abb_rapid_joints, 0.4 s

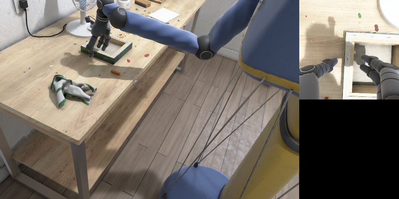R joints 22 3 -26 90 40 -100 76, 827 -92 902, 21 -1 -98, -1 -100 0, 66, tips 0 -45 177, 15 43 178, -15 43 178. Torso joints 930. Camera 191 822 1603, 23 -70 -68, -90 -42 12
MoveAbsJ [22.0,3.1,-25.7,90.1,39.9,-100.3,76.2], vmax, fine, tool0;
g_MoveTo 65.6;
Set_thumb [0.0,-44.8,176.8];
Set_index [15.2,43.2,178.4];
Set_middle [-15.2,43.4,178.0];
Set_torso [930.3];

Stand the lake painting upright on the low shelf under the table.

MoveAbsJ [21.4,2.2,-24.6,89.1,39.8,-98.5,75.3], vmax, fine, tool0;
g_MoveTo 65.4;
Set_index [15.2,43.4,178.5];
Set_middle [-15.2,43.2,178.7];
